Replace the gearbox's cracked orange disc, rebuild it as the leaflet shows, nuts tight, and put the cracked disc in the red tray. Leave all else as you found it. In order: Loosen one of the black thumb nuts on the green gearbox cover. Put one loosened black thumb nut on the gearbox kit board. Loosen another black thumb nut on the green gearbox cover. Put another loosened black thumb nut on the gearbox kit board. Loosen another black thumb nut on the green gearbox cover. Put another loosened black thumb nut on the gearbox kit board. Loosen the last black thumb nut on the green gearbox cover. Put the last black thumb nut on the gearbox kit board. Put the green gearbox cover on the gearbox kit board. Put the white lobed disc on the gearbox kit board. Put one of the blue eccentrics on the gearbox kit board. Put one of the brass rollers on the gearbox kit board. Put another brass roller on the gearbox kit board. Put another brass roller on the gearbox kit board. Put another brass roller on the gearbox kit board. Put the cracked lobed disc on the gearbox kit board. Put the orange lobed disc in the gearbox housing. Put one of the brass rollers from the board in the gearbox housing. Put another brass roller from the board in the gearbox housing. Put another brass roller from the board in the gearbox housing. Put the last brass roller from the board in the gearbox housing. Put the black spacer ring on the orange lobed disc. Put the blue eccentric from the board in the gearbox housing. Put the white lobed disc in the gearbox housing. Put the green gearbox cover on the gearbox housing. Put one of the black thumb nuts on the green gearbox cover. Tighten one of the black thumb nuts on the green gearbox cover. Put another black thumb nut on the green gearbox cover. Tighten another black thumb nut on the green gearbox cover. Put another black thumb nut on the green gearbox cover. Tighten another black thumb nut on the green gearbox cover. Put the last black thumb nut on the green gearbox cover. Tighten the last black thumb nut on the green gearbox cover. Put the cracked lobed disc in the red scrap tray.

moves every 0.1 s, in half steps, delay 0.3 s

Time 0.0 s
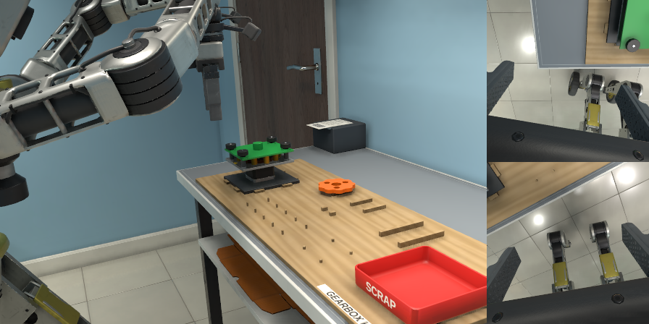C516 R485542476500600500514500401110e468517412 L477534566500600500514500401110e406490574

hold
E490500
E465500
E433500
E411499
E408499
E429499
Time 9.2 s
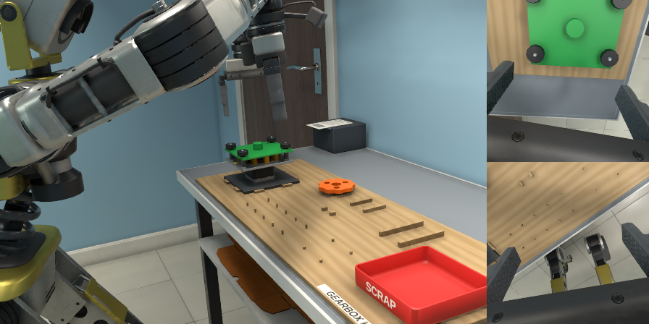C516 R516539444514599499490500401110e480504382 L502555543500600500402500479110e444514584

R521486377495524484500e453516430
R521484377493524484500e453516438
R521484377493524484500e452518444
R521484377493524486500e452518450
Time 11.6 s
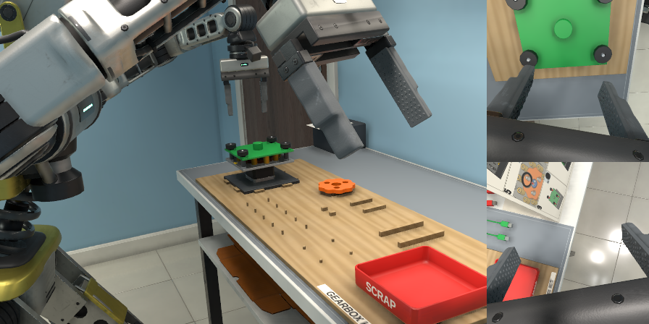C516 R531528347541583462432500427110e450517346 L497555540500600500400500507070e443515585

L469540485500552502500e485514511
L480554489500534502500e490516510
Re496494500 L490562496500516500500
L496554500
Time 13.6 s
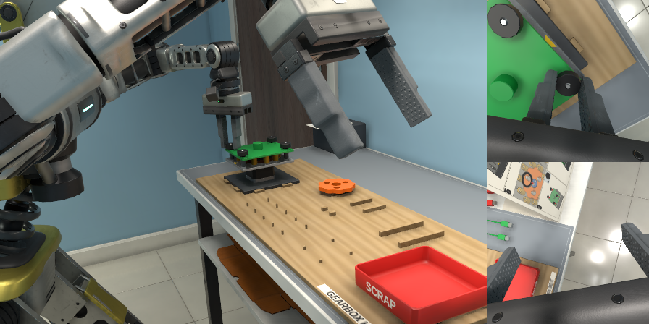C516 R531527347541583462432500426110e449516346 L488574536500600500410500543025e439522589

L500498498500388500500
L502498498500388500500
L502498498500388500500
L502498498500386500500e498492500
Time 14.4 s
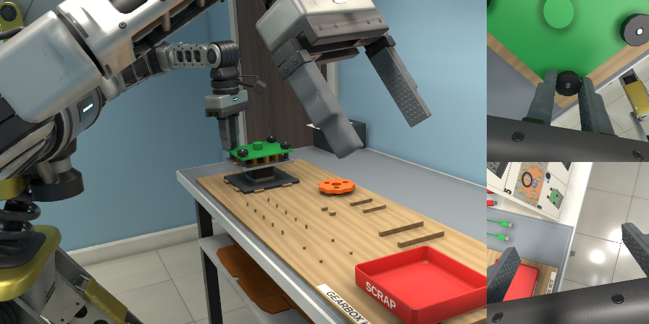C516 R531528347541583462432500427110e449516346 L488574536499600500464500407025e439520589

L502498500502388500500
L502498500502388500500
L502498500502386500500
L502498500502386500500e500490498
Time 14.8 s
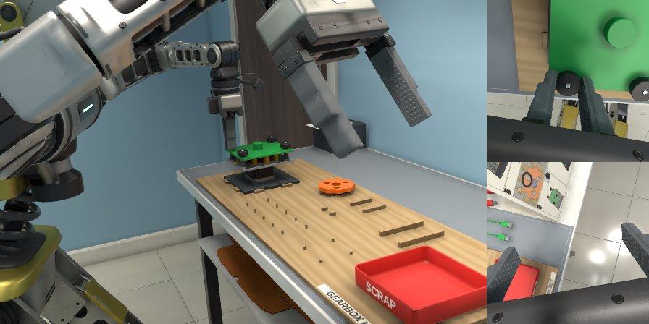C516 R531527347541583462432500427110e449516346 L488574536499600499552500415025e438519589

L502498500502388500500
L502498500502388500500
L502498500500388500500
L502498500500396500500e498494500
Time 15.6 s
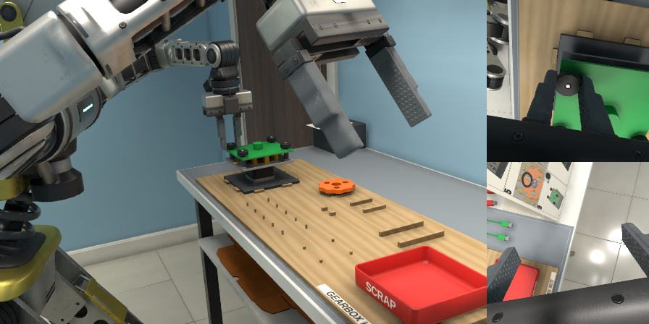C516 R531527347541583462432500426110e449516346 L488574536500600499592500540025e438517588

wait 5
L500496500500506500514
L500496500500518500510
L500498500500556500500
L500502500500594500500e502504500
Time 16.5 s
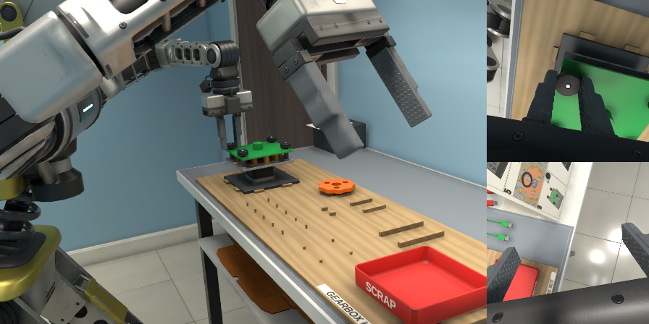C516 R531528347541583462432500427110e449516346 L488573536500600499592500539038e438517588

L498502500500614500500
L498502500500620500500
L500500500500620500500e500500500
L500500502500620500500
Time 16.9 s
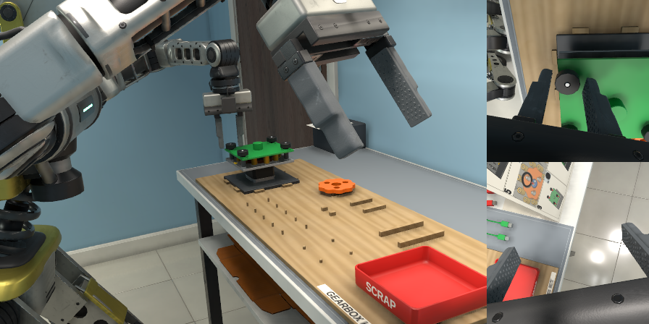C516 R531527347541583462432500426110e449516346 L488573536500600499598500481035e438518588

L500500500500620500500
L500500500500618500500
R500500500 L500500500500618500500e502504500
L500500500500620500500
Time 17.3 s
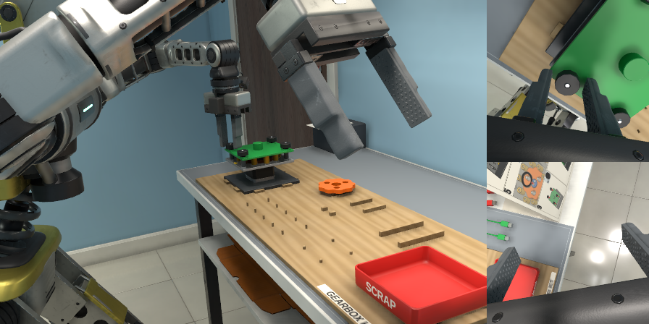C516 R531528347541583462432500427110e449516346 L488573536500600500548500412035e438519589

L500500500500620500500
L500500500500620500500e500500500
L500500500500620500500
L500500500500620500500
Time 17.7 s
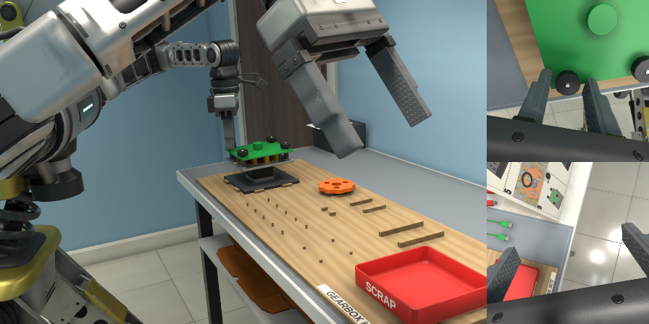C516 R531528347541583462432500426110e449516346 L488573536500600500463500407035e439521589

L500500500500618500500
L500500500500618500500e500500500
L500500500500620500500
L500500500500620500500
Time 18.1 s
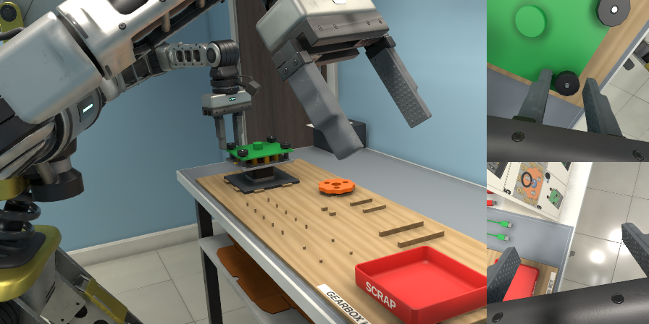C516 R531528347541583462432500427110e449516346 L488573536500600500409500459035e439522589

L500500500500620500500
L500500500500620500500e500500500
L500500500500620500500
L500500500498618500500
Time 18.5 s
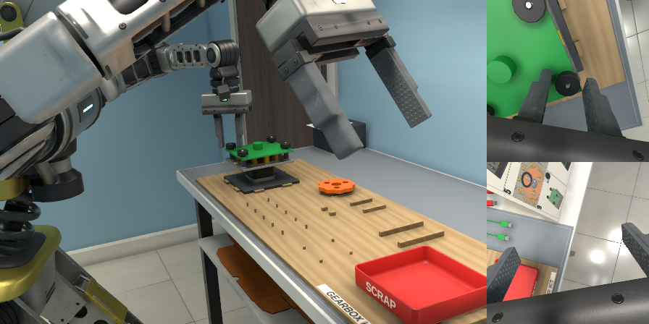C516 R531528347541583462432500427110e449516346 L488573536500600500410500544035e439523589

L500500500498618500500
L500500500500620500500e500500500
L500500500500620500500
L500500500500612500500
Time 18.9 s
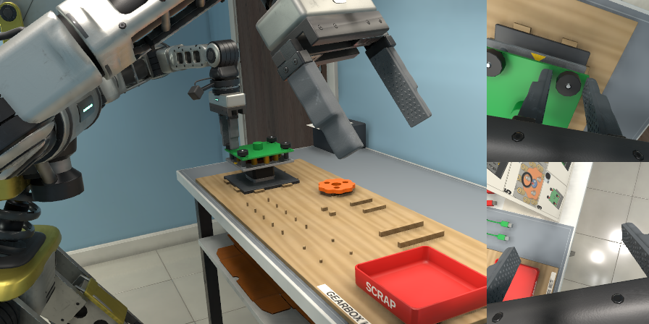C516 R531528347541583462432500426110e449516346 L488573536500600500477500597035e439524589

L500500502500570500500
L500500500500526500500
hold
hold
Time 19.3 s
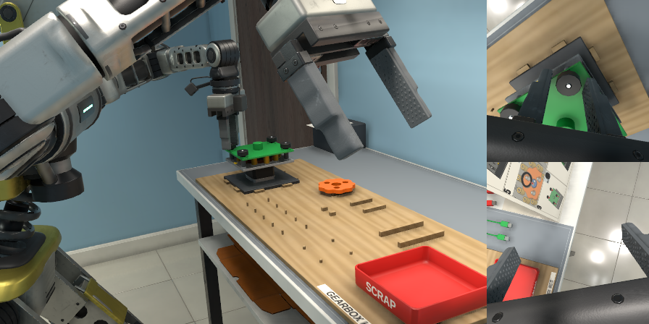C516 R531528347541583462432500427110e449516346 L488573536500600500555500583035e439524589

hold
hold
hold
L500502500
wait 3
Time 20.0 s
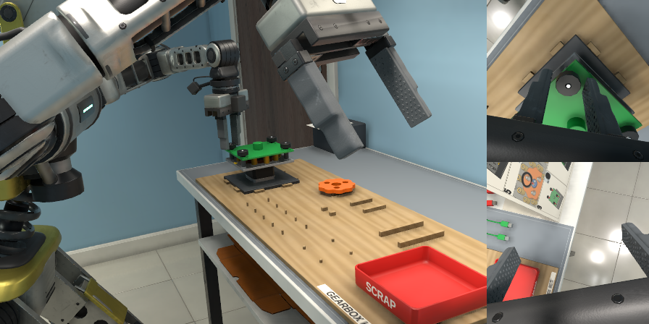C516 R531528347541583462432500426110e449516346 L488573536500600500559500581035e439524589

L500500500500500500480
hold
hold
hold
L500500500500474500500
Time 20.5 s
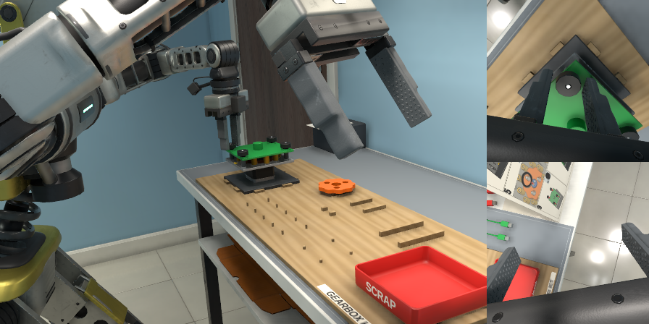C516 R531528347541583462432500426110e449516346 L488574536500600500559500581024e439524589

L500500500500428500500
L500500500500392500500e498492500
L500500500500380500500
L500500500500380500500
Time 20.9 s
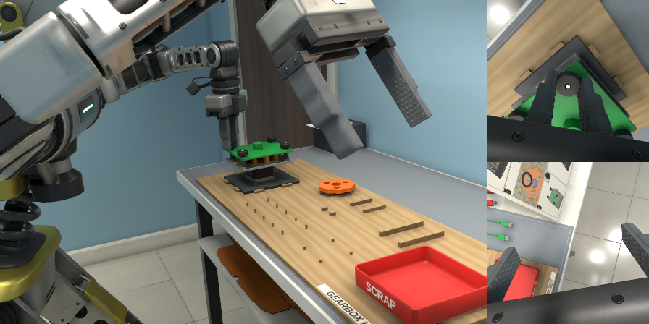C516 R531528347541583462432500426110e449516346 L488574536500600500528500596023e439524589

L500500500500380500500e498494500
L500500500500380500500
L500500500500380500500
L500500500500380500500
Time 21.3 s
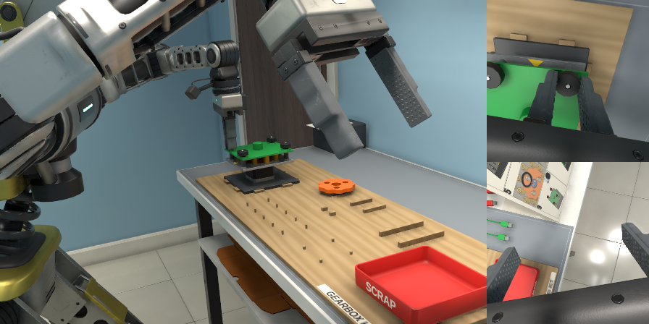C516 R531528347541583462432500426110e449516346 L488574536500600500453500588023e439523589

L500500500500380500500e500492498
L500500500500380500500
L500500500500380502500
L500500500500378502500e500490498
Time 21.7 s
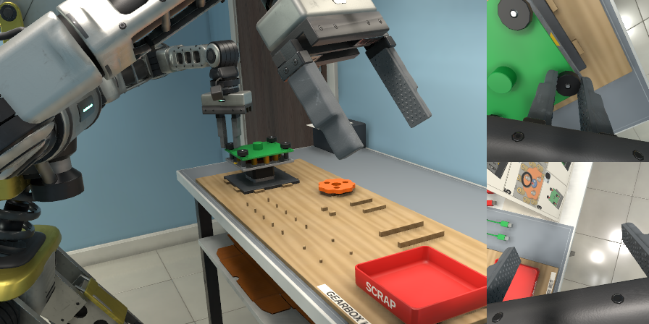C516 R531528347541583462432500426110e449516346 L488574536500600500400500509023e439522589

L500500500500378502500
L500500500500380502500
L500500500500380502500
L500500500500380502500
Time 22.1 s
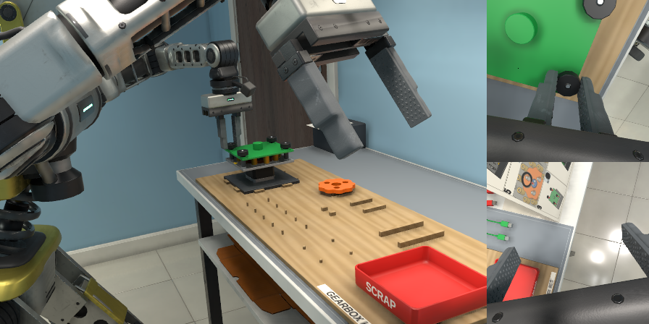C516 R531528347541583462432500427110e449516346 L488573536500600500423500436023e438520589

L500500500500380502500e500492498
L500500500500380502500
L500500500500378500500
L500500500500378500500e498492500
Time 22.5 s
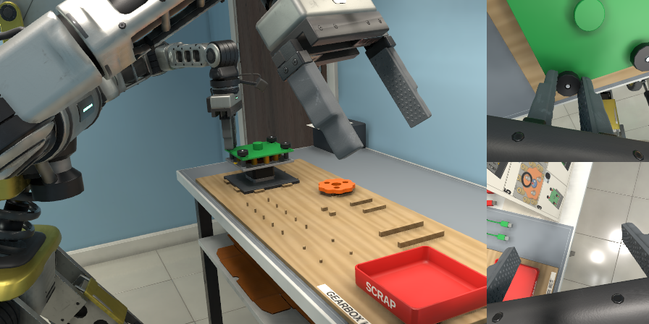C516 R531528347541583462432500427110e449516346 L488573536500600500511500401023e438520589

L500500500500380500500
L500500500500380500500
L500500500500380500500
L500500500500380500500e498490498
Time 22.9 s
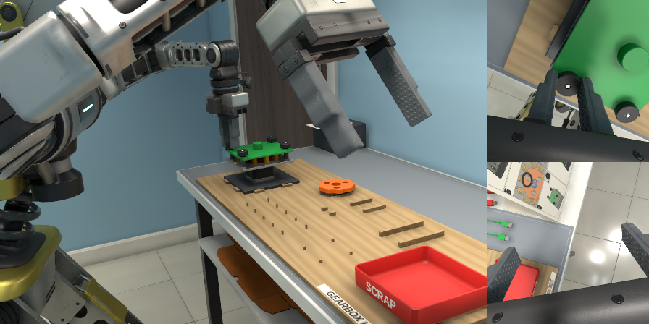C516 R531527347541583462432500426110e449516346 L488573536500600500584500446023e438519589

L500500500500380500500
L500500500500406500500
L500500500500452500500
hold
